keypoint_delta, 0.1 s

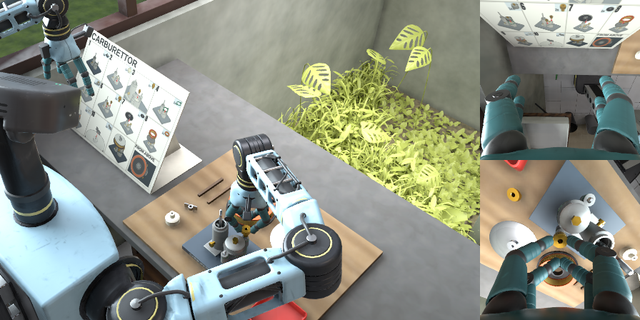R 56 946 785, 0 100 0, -100 0 8, 15, tips 19 -15 131, 19 16 131, -19 6 127, -19 -6 127. L -393 780 1078, 0 100 0, 73 0 -69, 112, tips 19 66 131, 19 -66 131, -19 -66 131, -19 66 131. Base. Camera 1054, 3 69 72, 100 -4 0

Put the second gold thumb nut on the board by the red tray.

R506486496485501499514501499t500512495i500480491m500492496r500508496 L500500500500500500500500500 B500500500
